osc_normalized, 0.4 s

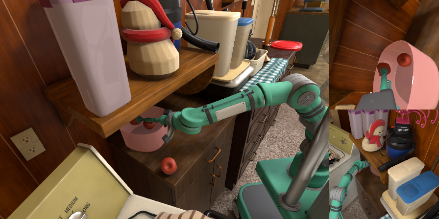R 255 804 115, 60 72 -34, 20 -55 -81, 0. Camera -486 692 668, 82 -2 -57, -8 -99 -8

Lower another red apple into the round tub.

[0.054, 0.046, -0.165, -0.244, 0.200, -0.018, 1.00]
